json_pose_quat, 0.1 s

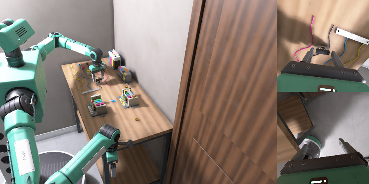R 440 -405 32, 0 0 -100, 0 -100 0, 110. L 474 386 41, 0 1 -100, -93 -37 0, 61. Base. Camera 353 -1123 961, 23 79 -57, 97 -26 3
{"right": {"position": [0.440, -0.405, 0.032], "rotation": [0.000, -1.000, 0.000, 0.001], "gripper": 0.110}, "left": {"position": [0.474, 0.386, 0.041], "rotation": [0.003, -0.828, 0.561, 0.002], "gripper": 0.061}, "base": [0.000, 0.000, 0.000]}

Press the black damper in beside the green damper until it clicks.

{"right": {"position": [0.440, -0.404, 0.032]}, "left": {"position": [0.474, 0.387, 0.041], "gripper": 0.021}}
